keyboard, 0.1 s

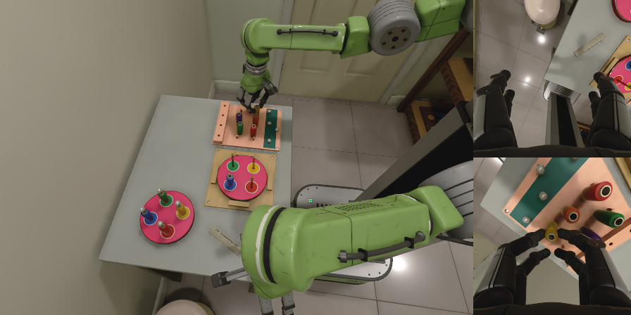R 53 646 594, 0 100 0, -78 0 -63, 15, tips 18 -16 146, 18 15 146, -18 11 145, -18 -11 145. L 49 532 57, 1 100 0, -26 0 96, 126, tips 18 74 147, 18 -74 147, -18 -74 147, -18 74 147. Base. Camera 696, -1 86 51, 100 1 0

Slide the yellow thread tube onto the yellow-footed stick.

R> r6 x15 thumb 0 2 0 index 0 -1 -1 middle 0 -2 -1 ring 0 2 -1
